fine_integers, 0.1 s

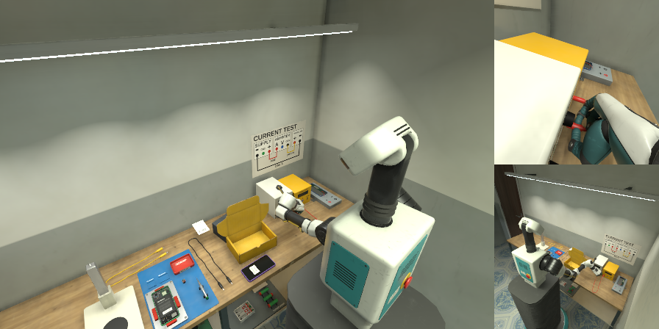R 575 -385 28, 37 -6 -93, -16 -99 0, 0, tips 17 36 106, 19 56 108, 6 45 62, -10 43 56, -22 42 51. Base. Camera -181 488 999, 70 -52 -50, -61 -79 -4
57549,-38470,2805,30470,-2495,5856,0,1737,3556,10557,1926,5558,10759,640,4489,6231,-1038,4320,5562,-2193,4203,5113,0,0,0

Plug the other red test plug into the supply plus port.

57770,-38414,2890,30471,-2471,5887,0,2093,5252,9451,2213,3889,9635,642,4492,6224,-1061,4356,5535,-2128,4123,5137,-1,1,-2
